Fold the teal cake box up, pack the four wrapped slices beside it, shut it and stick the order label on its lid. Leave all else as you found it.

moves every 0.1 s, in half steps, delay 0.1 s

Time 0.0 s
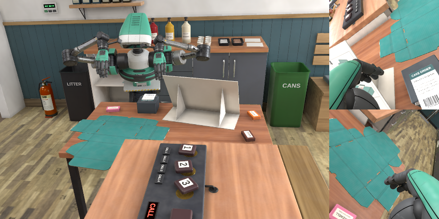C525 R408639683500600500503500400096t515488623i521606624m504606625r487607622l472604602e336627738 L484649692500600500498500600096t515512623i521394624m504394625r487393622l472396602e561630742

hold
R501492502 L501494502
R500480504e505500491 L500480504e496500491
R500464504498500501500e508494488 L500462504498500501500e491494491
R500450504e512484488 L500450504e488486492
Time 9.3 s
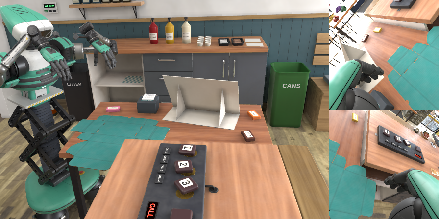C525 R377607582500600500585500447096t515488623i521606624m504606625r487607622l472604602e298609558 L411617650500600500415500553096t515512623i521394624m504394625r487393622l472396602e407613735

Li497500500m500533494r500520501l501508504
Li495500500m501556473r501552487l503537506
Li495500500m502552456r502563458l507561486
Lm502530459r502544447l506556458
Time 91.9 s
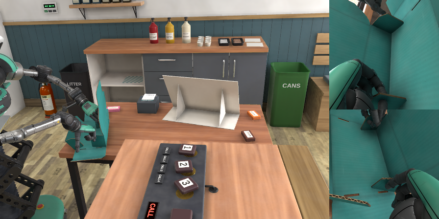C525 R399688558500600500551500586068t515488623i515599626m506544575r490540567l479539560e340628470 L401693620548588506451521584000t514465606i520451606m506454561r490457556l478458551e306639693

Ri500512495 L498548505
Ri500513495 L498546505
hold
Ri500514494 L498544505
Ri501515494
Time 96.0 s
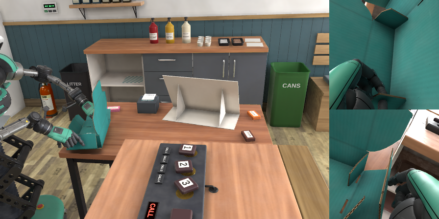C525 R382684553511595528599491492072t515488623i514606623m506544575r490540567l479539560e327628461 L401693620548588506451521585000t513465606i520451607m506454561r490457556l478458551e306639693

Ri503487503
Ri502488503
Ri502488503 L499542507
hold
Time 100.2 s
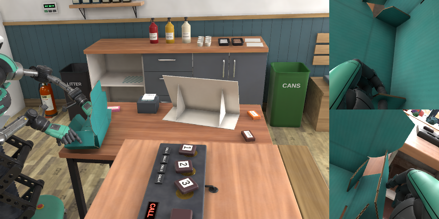C525 R381683556519596522598484488068t515488623i516599626m506544575r490540567l479539560e331632464 L401693619548588507451520585000t514465606i520451607m506454561r490457556l478458551e306639693

R529506502i502497500
R531504501i502501500
R531504501500498500500i502505499
R531504501
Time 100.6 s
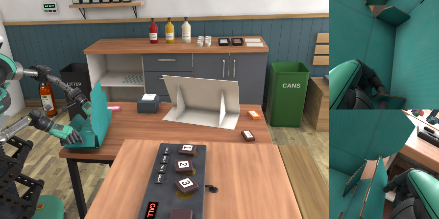C525 R386683555518596522598484488064t515488623i516590627m506544575r490540567l479539560e332632465 L401693620548588506451520585000t514465606i520451607m506454561r490457556l478458551e306639693

R531506501i502505499
R531504501t501502501i501504499
R531504501i501504499
Rt503504502
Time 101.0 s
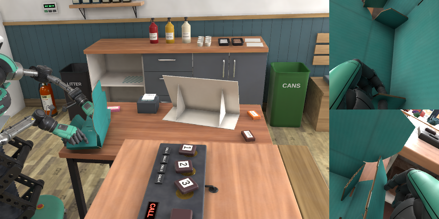C525 R390683555518596523598484489070t513485622i517595626m506544575r490540567l479539560e332632465 L401693620548588507451520585000t514465606i520451607m506454561r490457556l478458551e306639693

Rt504507502i499504499
Rt504508503i498507499
R512502501t505509503i498507498
Rt505509504i499505499
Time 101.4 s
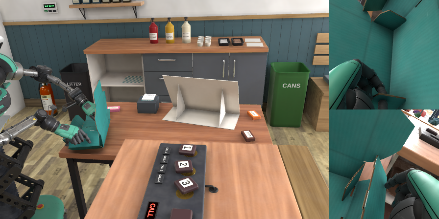C525 R392684555518596523598484489074t513484621i516600625m506544575r490540567l479539560e333632465 L401693620548588507451521584000t514465606i520451607m506454561r490457556l478458551e306639693

Rt505509503
Rt505509503
hold
hold
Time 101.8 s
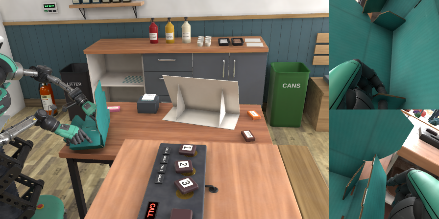C525 R392683555518596523598484490072t515487622i515606624m506544575r490540567l479539560e333632465 L401693620548588507451521584000t514465606i520451607m506454561r490457556l478458551e306639693

hold
Rt504505502
L497544503
L497546503
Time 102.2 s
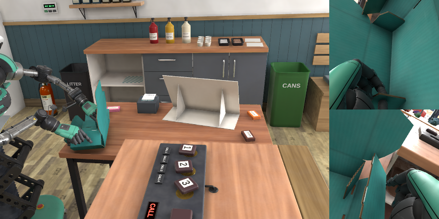C525 R392683555518596523598484489068t516491624i515605624m506544575r490540567l479539560e333632465 L401693620548588507450521584000t514465606i520451607m506454561r490457556l478458551e306639693

Rt503501500
R507504501t502499499 L498548505
Rt501498499 L498548505498500505500
Rt499497499
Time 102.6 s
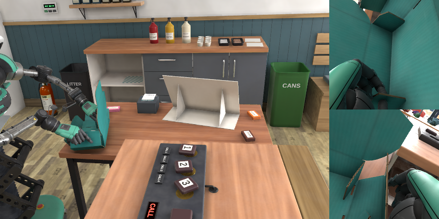C525 R392684555519596523598484489067t519493624i515606624m506544575r490540567l479539560e333632466 L401693620548587506451521584000t514465606i520451607m506454561r490457556l478458551e306639693

Rt497496499
Rt497496499
hold
R504506500501502506500t498499500 L498550505
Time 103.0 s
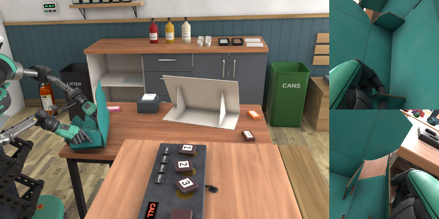C525 R392684555519596523598484489071t516489623i515606624m506544575r490540567l479539560e333632466 L401693620548587506450521584000t514465606i520451607m506454561r490457556l478458551e306639693

R505512496506510517500
R507516492513514527500t499500500
R510520493515512533500i501498501
R509522496518504534500
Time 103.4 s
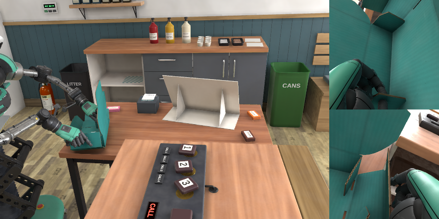C525 R392685554508596527598497481074t514487623i515607623m506544575r490540567l479539560e333632466 L401693620548587506451521584000t514465606i520451607m506454561r490457556l478458551e306640693

R507522501518492529500
R502516508515482519500t502502501i501495502
R488508517510474502500i503492504
R472502521502472490500i506490505
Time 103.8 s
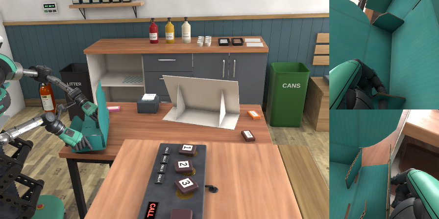C525 R391687553493593537598512487076t514487623i510613620m506544575r490540567l479539560e331630463 L401693620548587506451521584000t514465606i520451607m506454561r490457556l478458551e306639693

R462502526495476485500i508487506
R456504529493480485500i508485507
R454504530492484488500t500499500i509483508
R457506531490494493500i510480508e509508505
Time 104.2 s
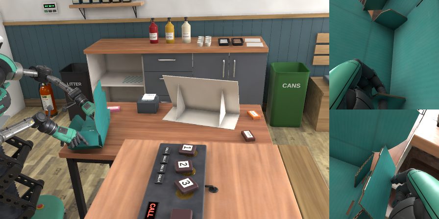C525 R384685555502594533600497500075t515488623i511614620m506544575r490540567l479539560e327628461 L401693620548587506450521584000t514465606i520451607m506454560r490457556l478458551e306640693

R462510528489512501500i509480508
R471512524492520506500i508479507
R483512516496510506500i506478507
R492512512i505478507
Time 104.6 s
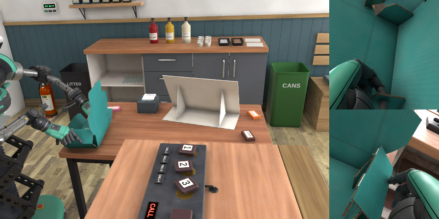C525 R378684558510596527599493489074t515487623i516610622m506544575r490540567l479539560e330632464 L401693620548587506451521584000t514465606i520451607m506454560r490457556l478458551e306640693

Ri504478506
Ri503477506
R502514508
R511514506i503477506
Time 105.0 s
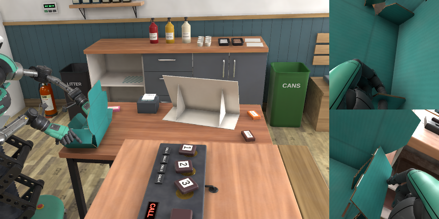C525 R378684558510596527599492489074t515487623i517608623m506544575r490540567l479539560e331633464 L401693620548587506450521584000t514465606i520451607m506454560r490457556l478458551e306640693

R521512503i503477506
R528512503i503480505
R529514502
R530514504i504491502
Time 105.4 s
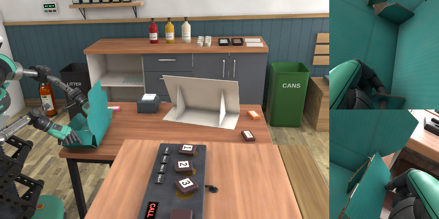C525 R382684557510596527599493489066t515487623i515593627m506544575r490540567l479539560e331632464 L401693620548587506451521584000t514465606i520451607m506454560r490457556l478458551e306640693

R533512505501496506500i505498501
R536512506501496506500i505504500
R537512503t500504502i505509499
R538512502t501505502i505511498
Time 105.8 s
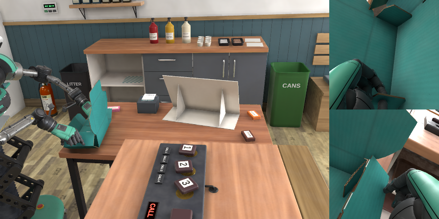C525 R387684556509596527599494489067t514485622i515589628m506544575r490540567l479539560e331632464 L401693620548587506450521584000t513465606i520451607m506454560r490457556l478458551e306639693

R535512504t502505502i505513497 L497550503
Rt503506502i504513496
Rt505505502i504514496
Rt504505502i503514496
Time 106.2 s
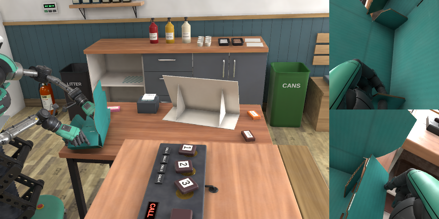C525 R391685555508596527599495490068t513487623i517597627m506544575r490540567l479539560e332632465 L401693620548587507450521584000t513465606i520451607m506454560r490457556l478458551e306640693

Rt504503501i503514495
R509508505t501500500
Rt499498500i502509497
Rt499497499
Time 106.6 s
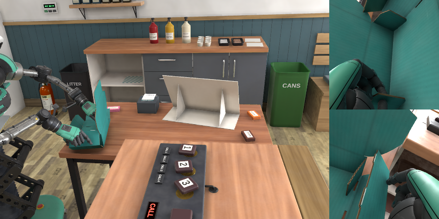C525 R391685556508596527599495490071t516490624i518608623m506544575r490540567l479539560e332632465 L401693620548587507450521584000t513465606i520451607m506454560r490457556l478458551e306640693

Ri500503499
hold
Ri499499500
R512506503i500498501 L501550502 B499501499
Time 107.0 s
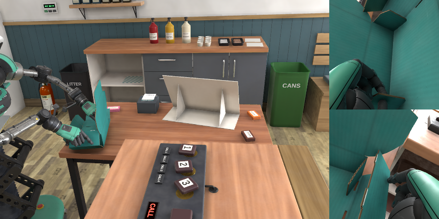C525 R391685556507596527599495491076t515487622i517612622m506544575r490540567l479539560e333632465 L401693620548587507450521584000t513465606i520451607m506454560r490457556l478458551e306640693

R518506505i499497501 L504550505499500507500 B496502497
R523504507500498500500i499496502 L510550508499498507500 B493503495
R529504506500496500500t502503501 L513550509 B490504493
R534504506i500495502 L518550510499498507500 B488505492
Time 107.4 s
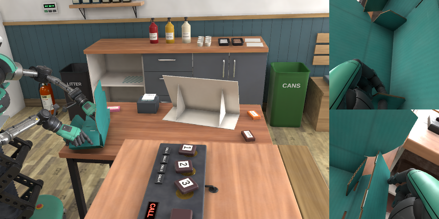C525 R391685556507596527599495491076t514486622i516610622m506544575r490540567l479539560e331632466 L401693620548587507450521584000t513465606i520451607m506454560r490457556l478458551e306640693

R535504508499498503500 L519550509498498505500 B488506492
R534504511t502504501i500496501 L518550510498498505500 B488506492
R533506509500496500500 L517550508499498507500 B488506492
R529506506500496500500t503505502 L515550509 B489505493
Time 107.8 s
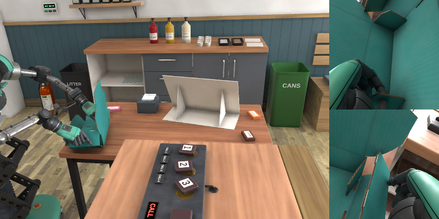C525 R391685556507596527599495490074t514486622i515606623m506544575r490540567l479539560e326633468 L401693620548587506450521584000t513465606i520451607m506454560r490457556l478458551e305640692

R524506504i500497501e512496508 L511550506 B492504494
R518506505t503504501 L505550502498500505500 B495502496
Rt502501500
Rt502500499 L497550499501500506500
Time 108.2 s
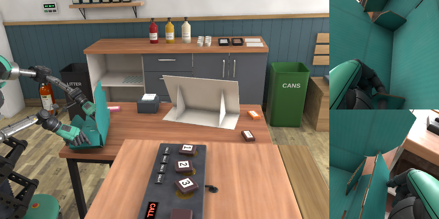C525 R391685555508596527599495490072t515487622i515604624m506544575r490540567l479539560e322633470 L401693620549587506451522584000t513465606i520451607m506454560r490457556l478458551e305640692

Rt502500500 L496550500
Rt502498499i501501500
Rt502499500
hold
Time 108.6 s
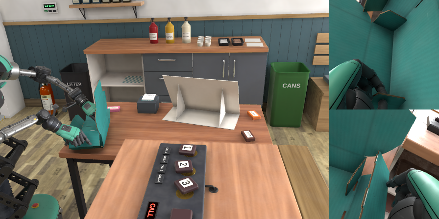C525 R391685555508596527599495490076t515483620i515604624m506544575r490540567l479539560e322633470 L401693620548587507450521584000t513465606i520451607m506454560r490457556l478458551e305640692

Ri501501500
hold
Rt502500500
hold
R506502499500500500500
R506494493502498495500
R503488488505496491500
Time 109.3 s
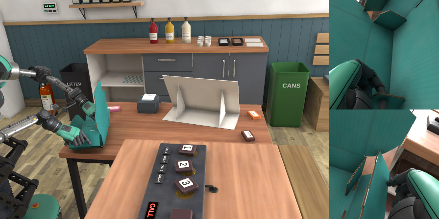C525 R391685555508596527599495490077t515482620i515605624m506544575r490540567l479539560e322633470 L401693620548587507450521584000t513465606i520451607m506454560r490457556l478458551e305640692

R490488493501492488500t501501501i499501500
R478490506496488486500
R473492513492490488500t500502501
R472494515493492490500t499503502
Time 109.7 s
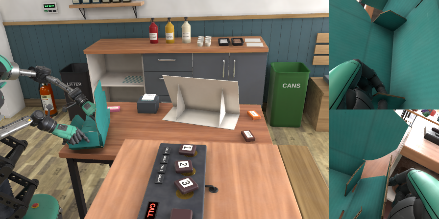C525 R388682554515595529599486496077t516483620i515607623m506544575r490540567l479539560e317631466 L401693620548587507450521584000t513465606i520451607m506454560r490457556l478458551e305640692

R469498519493496490500t499504502i501498501
R468502521495500489500t499503502
R470504525496508486500i502496502
R472506526497512484500
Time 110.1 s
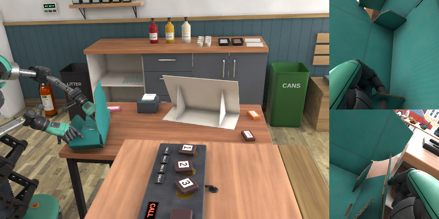C525 R381680557522594525597477499074t515487623i514608623m506544575r490540567l479539560e316632465 L401693620548587507450521584000t513465606i520451607m506454560r490457556l478458551e305640692

R484506518499508489500i502496502
R497506508
Ri501496501
hold
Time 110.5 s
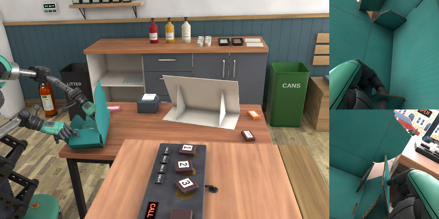C525 R376680560532592523595469494072t515488623i515607623m506544575r490540567l479539560e317636468 L401693620548587507450521584000t513465606i520451607m506454560r490457556l478458551e305640692

R505504497499500503500
R508504474503498512500i501496502
R512504448508494523500
R513510432513490529500
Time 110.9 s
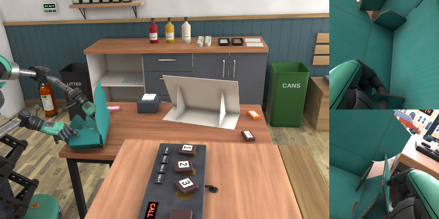C525 R377680558528593523596472494072t515488623i516606623m506544575r490540567l479539560e315635466 L401693620548587507450521584000t513465606i520451607m506454560r490457556l478458551e305640692

R517516431514486531500i500497501
R516530440514482531500
R515544451515480528500i500499500
R514554469513484525500i500502499
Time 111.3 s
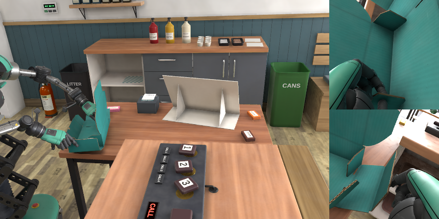C525 R378684545505594533600494502070t515488623i516602625m506544575r490540567l479539560e305623458 L401693620548587507450521584000t513465606i520451607m506454560r490457556l478458551e305640692

R513556490511488519500i499503499
R508550514507492515500i499503499
R504538529504496509500
R504520538e526516514
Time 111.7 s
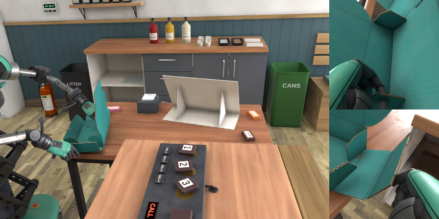C525 R379694542488591541599507512072t515488623i515605624m506544575r490540567l479539560e306625459 L401693620548587507450521584000t513465606i520451607m506454560r490457556l478458551e305640692

R503504540
R502484534
R503470530i501503499
R502466532496498500500i503503499
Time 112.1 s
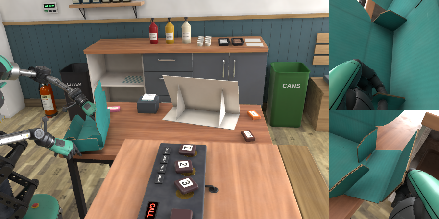C525 R378695549487590541599508512071t515488623i513603624m506544575r490540567l479539560e310627461 L401693620548587507450521584000t513465606i520451607m506454560r490457556l478458551e305640692

R501468535492498497500i503504499
R500472538489498494500i503504499
R499478542485496491500
R500484544481492487500
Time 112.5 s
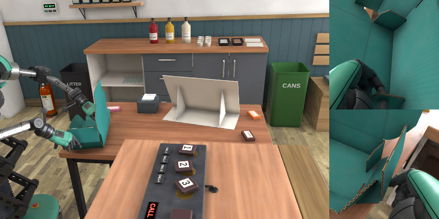C525 R377687555490592537599506512072t515488623i515606624m506544575r490540567l479539560e313628463 L401693620548587507450521584000t513465606i520451607m506454560r490457556l478458551e305640692

R501490541482490484500
R504496527489494490500
R505500511496498495500i502500500
hold
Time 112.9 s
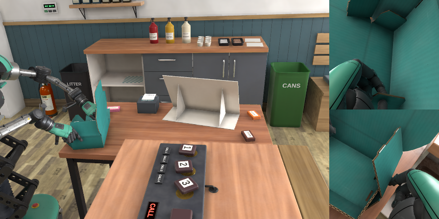C525 R377685562497597526599499516073t515488623i515607623m506544575r490540567l479539560e319631467 L401693620548587507450521584000t513465606i520451607m506454560r490457556l478458551e305640692

Ri502500500
hold
hold
hold
Ri502500500
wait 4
R500506509498510492500
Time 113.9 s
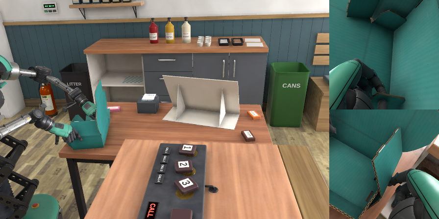C525 R377685562498597526599498516072t515488623i515605623m506544575r490540567l479539560e319631467 L401693620548587507450521584000t513465606i520451607m506454560r490457556l478458551e305640692

R494512516498524486500i502499500
R492512521498530486500i502498501
R495510522499532487500i502495502e523532531
R501508522498530492500i501493502
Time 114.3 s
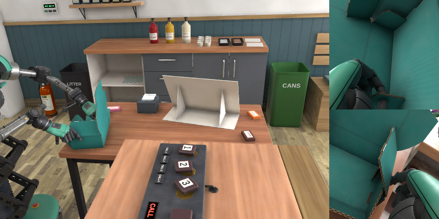C525 R376686565511596524599489499073t515488623i516607623m506544575r490540567l479539560e321636470 L401693620548587507450521584000t513465606i520451607m506454560r490457556l478458551e305640692

R512504521500528496500i501491503
R525502517501516502500i501491503
R540500510501504506500i502492502
R549500506500498509500i502495501
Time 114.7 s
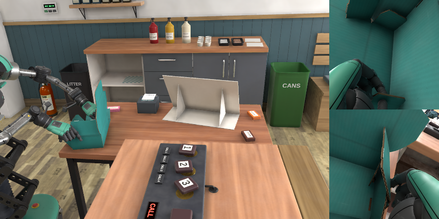C525 R378686568516596523598487483068t515487623i515597626m506544575r490540567l479539560e326641477 L401693620548587507450521584000t513465606i520451607m506454560r490457556l478458551e305640692

R553500506501498511500
R552498507502496508500i502503500 L496552500
R547498511501494506500t501502501i503504500 L496552500
R535498508i503505500
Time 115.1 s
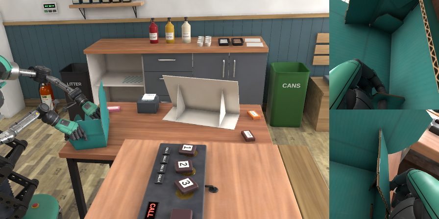C525 R387685568510597523598493484065t514487622i514590627m506544575r490540567l479539560e329640480 L401693620548587507450521584000t513465606i520451607m506454560r490457556l478458551e305640692

Rt502502501i504506500
hold
Ri505506499
Ri505506499
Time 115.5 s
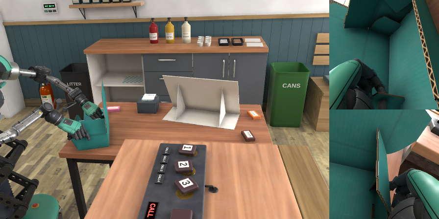C525 R389685568509597523599494485065t514488623i514593627m506544575r490540567l479539560e330640481 L401694620548587507450521584000t513465606i520451607m506454560r490457556l478458551e305640692

Rt502501500i505508498
Rt502501500i505508498
Rt501499500i506507499
R510500507501496497500t500499500i506506499
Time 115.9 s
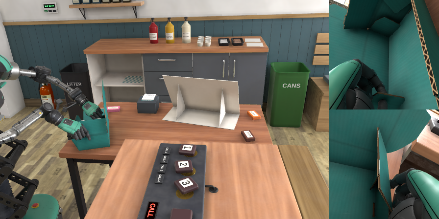C525 R389685568509597523599494484066t516489623i515596625m506544575r490540567l479539560e330640481 L401694620548587507450521584000t513465606i520451607m506454560r490457556l478458551e305640692

R518496505497490488500t499499500
R528490505494484477500i506504500
R533486505490482469500t499500500e498490490
R529484506491480467500i505503500
